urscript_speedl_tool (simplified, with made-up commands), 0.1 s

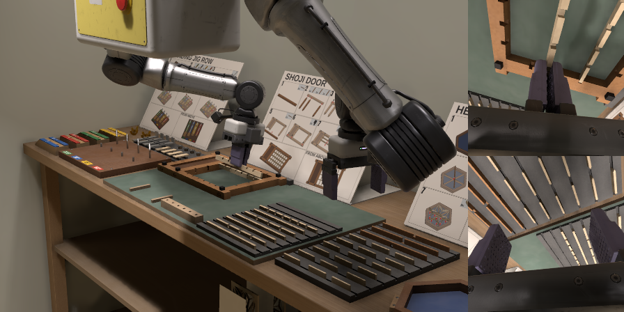R 230 428 1295, 0 100 0, -93 0 -36, 94. L 10 499 1736, -18 98 -11, 79 21 58, 5. Base. Camera 581, 0 27 96, 100 1 0

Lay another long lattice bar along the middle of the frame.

right: speedl(in_tool([0.000, 0.000, 0.000, 0.00, 0.00, 0.00]), a=5)
right: rq_move(0)
left: speedl(in_tool([0.179, 0.043, 0.044, 0.10, 0.04, 0.01]), a=5)
left: rq_move(255)
set_base([0.000, 0.000, 0.00])
